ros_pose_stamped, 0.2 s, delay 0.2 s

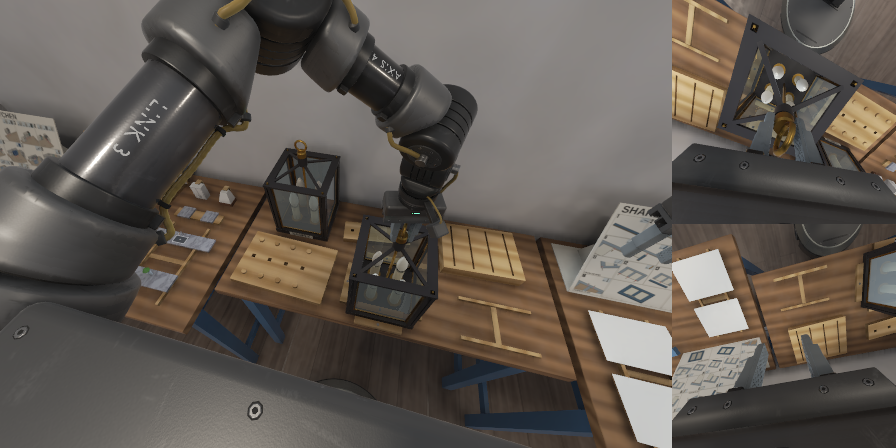R 490 -468 383, 0 0 -100, -1 100 0, 48. L 476 -45 308, 0 0 -100, -23 97 0, 27. Base. Head 14 52. Camera 122 19 769, 60 15 -79, 25 -97 0
right_pose: {position: {x: 0.4898, y: -0.4683, z: 0.3833}, orientation: {x: -0.005, y: 1.000, z: -0.002, w: 0.001}}
right_gripper: {position: 0.0476}
left_pose: {position: {x: 0.4760, y: -0.0450, z: 0.3084}, orientation: {x: -0.117, y: 0.993, z: -0.001, w: 0.001}}
left_gripper: {position: 0.0269}
base: {forward: 0.0000, left: 0.0000, turn_left: 0.000}
head: {pan: 0.249, tilt: 0.907}

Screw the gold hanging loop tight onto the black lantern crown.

right_pose: {position: {x: 0.4906, y: -0.4690, z: 0.3825}, orientation: {x: -0.005, y: 1.000, z: -0.002, w: 0.000}}
left_pose: {position: {x: 0.4776, y: -0.0462, z: 0.3083}, orientation: {x: 0.050, y: 0.999, z: -0.001, w: 0.000}}
left_gripper: {position: 0.0529}
